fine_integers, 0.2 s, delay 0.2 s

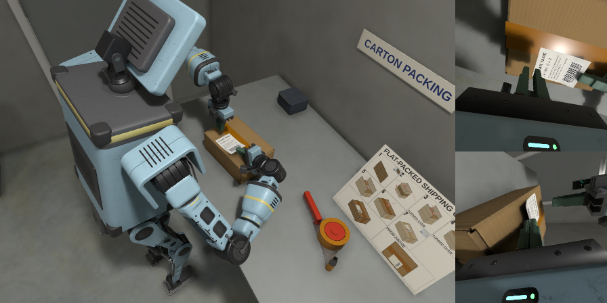R 381 -134 126, 1 94 -33, -1 33 94, 0. L 380 -5 162, 0 0 -100, 0 -100 0, 10. Base. Camera -173 -734 1066, 41 50 -76, 79 -61 2
38073,-13398,12586,-105,25503,18130,0,37985,-533,16161,31394,62,-50,1005,0,0,0

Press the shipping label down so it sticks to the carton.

38065,-13384,12590,-97,25498,18138,0,38052,-3529,12555,31399,62,-21,1006,-14,-10,2
